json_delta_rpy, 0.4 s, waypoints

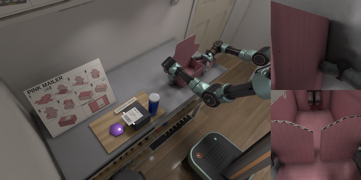R 543 -98 32, 5 91 -40, 100 -4 1, 124, tips 0 -69 146, 12 73 146, -12 71 147. L 549 115 18, -5 -46 -88, -1 89 -46, 10, tips 0 14 126, 12 -13 129, -12 -13 128. Base. Camera 74 888 913, 50 -42 -76, -63 -77 0

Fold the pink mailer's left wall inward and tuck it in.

{"right": {"position": {"x": 0.7, "y": 0.0, "z": -3.5}, "rotation": {"roll": -0.2, "pitch": 0.5, "yaw": 0.0}, "grip": 0.86, "thumb": {"thumb_x": 0.0, "thumb_y": 2.4, "thumb_z": 1.0}, "index": {"index_x": 0.0, "index_y": -5.4, "index_z": 1.2}, "middle": {"middle_x": 0.0, "middle_y": -5.2, "middle_z": 2.1}}, "left": {"position": {"x": -1.8, "y": -0.1, "z": -17.4}, "rotation": {"roll": -1.1, "pitch": 0.8, "yaw": 0.1}, "grip": 0.00, "thumb": {"thumb_x": 0.0, "thumb_y": -6.6, "thumb_z": -2.0}, "index": {"index_x": 0.0, "index_y": 5.1, "index_z": -2.0}, "middle": {"middle_x": 0.0, "middle_y": 5.0, "middle_z": -1.9}}, "base": {"forward": 0.0, "left": 0.1, "turn_left": 0.0}}
